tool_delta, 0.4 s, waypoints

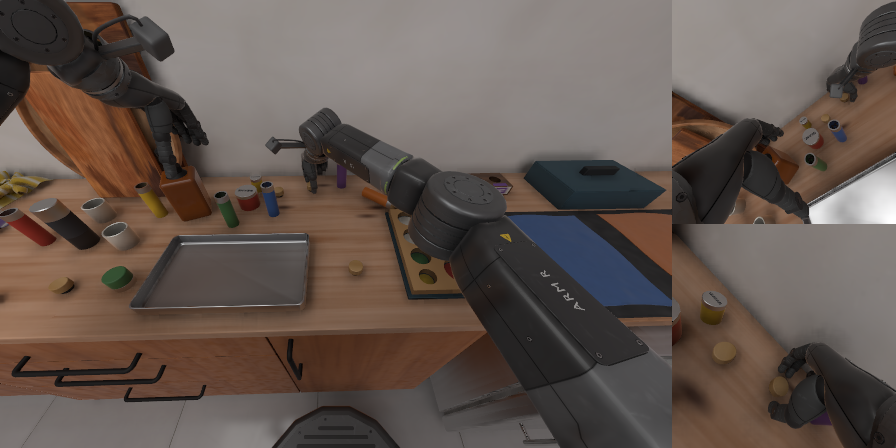R -71 386 559, 0 100 0, -26 0 97, 44, tips 15 18 124, 24 76 125, 6 76 126, -10 40 66, -21 39 59. L -271 197 380, 0 100 0, 0 0 -100, 96, tips 15 12 123, 21 -106 124, 4 -106 125, -13 -107 122, -28 -104 102. Base. Head 0 37. Camera 411, 0 71 71, 100 0 0

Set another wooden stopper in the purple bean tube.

R500501501t500500500i500501501m500500500r500500499l500500500 L500500500500500500500 B500500500
